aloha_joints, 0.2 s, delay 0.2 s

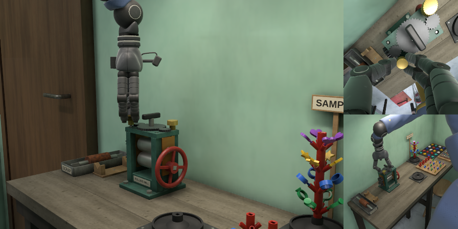R joints 138 11 -119 106 -61 41 -56, 665 55 1020, -2 -3 -100, -52 -85 4, 15, tips 0 -19 176, 15 19 178, -15 17 178. Torso joints 499. Camera 226 -844 1172, 53 83 -15, 84 -54 -1
[2.404, 0.188, -2.086, 1.849, -1.066, 0.715, -0.978, 0.10, 0.000, -0.019, 0.176, 0.015, 0.019, 0.178, -0.015, 0.017, 0.178, 0.499]

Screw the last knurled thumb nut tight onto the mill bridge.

[2.400, 0.189, -2.085, 1.853, -1.064, 0.709, -0.975, 0.00, 0.000, -0.007, 0.171, 0.015, 0.009, 0.175, -0.015, 0.007, 0.174, 0.499]
